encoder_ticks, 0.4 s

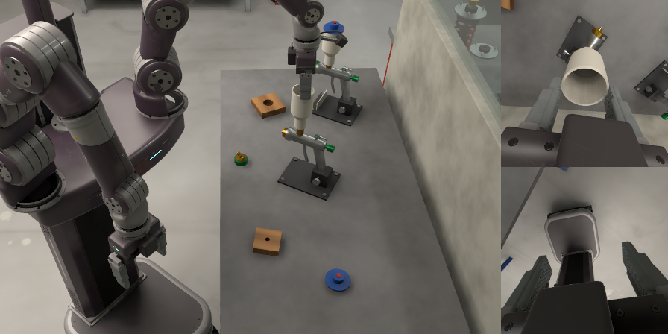R joints -10 10 25 127 0 19 10, 320 -140 244, 0 0 -100, 0 -100 0, 94. L joints 53 12 19 103 3 42 159, 296 485 330, 6 3 -100, -55 83 -1, 59. Torso joints 783. Base. Camera 891 -508 1179, -44 56 -71, 78 62 1
1929,2156,2334,3491,2048,2259,2166,94,2646,2187,2269,3216,2079,2531,3856,59,783,0,0,2048

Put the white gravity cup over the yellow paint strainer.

1930,2156,2335,3491,2048,2259,2166,94,2646,2195,2279,3219,2080,2509,3855,53,783,0,0,2048
